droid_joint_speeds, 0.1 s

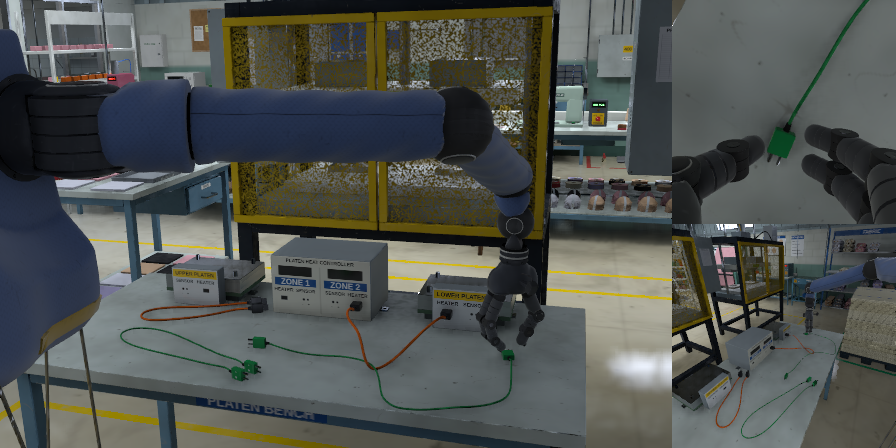R joints 90 67 -114 67 -68 10 -31, 715 -813 51, 0 1 -100, -54 84 1, 35, tips 0 -29 176, 15 28 178, -15 28 178. Torso joints 828. Base. Camera -834 -929 700, 92 30 -24, 31 -95 -3

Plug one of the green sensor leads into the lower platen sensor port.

[-0.04, -0.03, 0.00, -0.07, 0.03, 0.03, -0.03, 0.77, 0.000, 0.000, 0.000, 0.000, 0.000, 0.000, 0.000, 0.000, 0.000, 0.000, 0.000, 0.000, 0.00]
